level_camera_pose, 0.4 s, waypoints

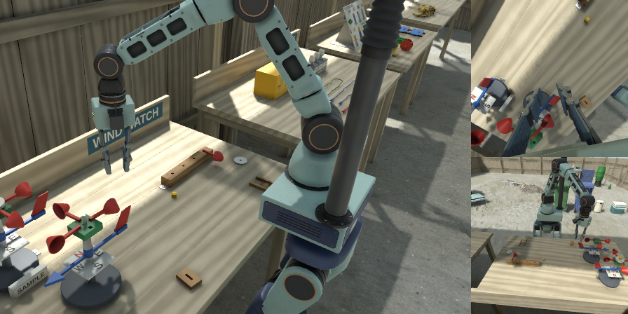R -253 652 996, 1 100 1, 92 -1 39, 34. Base. Camera 919, 5 52 85, 100 -9 0
R437663499501600501592499539034 B500500500

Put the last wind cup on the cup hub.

R449668525500600502598500482048
